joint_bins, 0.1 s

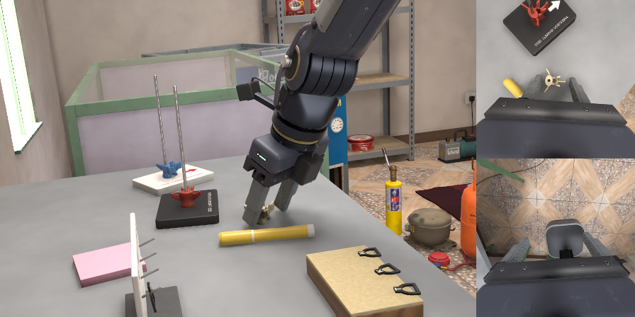R joints -44 49 -9 84 -11 60 44, 438 81 132, 0 0 -100, 0 -100 0, 110. L joints 44 37 11 92 -54 18 -149, 508 523 18, 41 20 -89, 45 -89 0, 56. Torso joints 511. Camera -180 788 294, 92 -30 -26, -34 -94 -8

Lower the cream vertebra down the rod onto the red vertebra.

128 128 128 128 128 128 128 255 128 128 128 128 128 128 128 65 128
